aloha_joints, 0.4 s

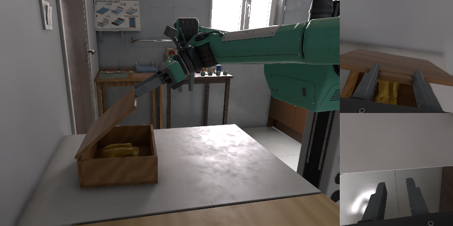R joints 101 30 -91 105 -80 92 -14, 538 -82 169, 0 -1 -100, 100 -1 0, 30. L joints 101 37 -101 104 39 -57 77, 746 115 218, 86 -16 -49, -18 -98 0, 50. Torso joints 517. Base. Camera 866 763 361, -29 -91 -30, -95 30 1
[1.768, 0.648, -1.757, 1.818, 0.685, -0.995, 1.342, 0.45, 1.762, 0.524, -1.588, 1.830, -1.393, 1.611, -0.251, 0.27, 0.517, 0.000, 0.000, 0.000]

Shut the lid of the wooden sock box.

[1.633, 0.702, -1.799, 1.949, 0.477, -1.032, 1.479, 0.36, 1.759, 0.524, -1.590, 1.832, -1.397, 1.608, -0.250, 0.27, 0.519, 0.000, 0.000, 0.000]
